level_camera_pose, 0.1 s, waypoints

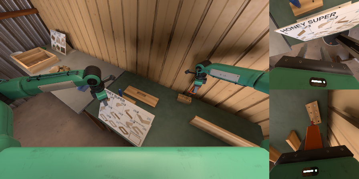R 499 568 476, 21 97 -13, 53 0 85, 42. L -189 483 309, -1 100 0, 51 0 -86, 48. Base. Head 0 50. Camera 1571, 0 77 64, 100 0 0
R625642369521597487553500585042 L453621327499600500551500414048 B500500500 E500500

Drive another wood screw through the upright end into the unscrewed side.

R625642369521597488553499585032 L453621327500600500551500414048
